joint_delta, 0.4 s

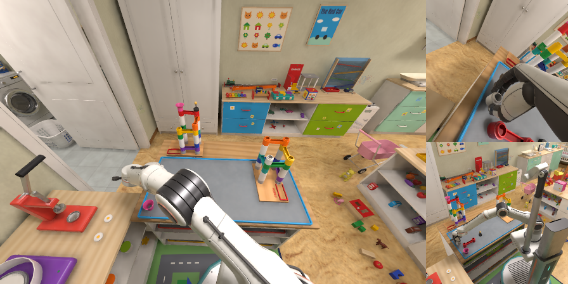R joints -72 57 71 -62 48 78, 385 697 833, 0 0 -100, 96 29 0, 30, tips 21 40 176, 34 91 178, 9 91 177, -14 57 85, -30 57 77. Torso joints 557. Base. Camera 20 187 1633, 70 24 -68, 32 -95 0

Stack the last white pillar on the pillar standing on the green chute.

R534398629488457516485t501508498i499495499m500496499r500501496l500501495 B500500500
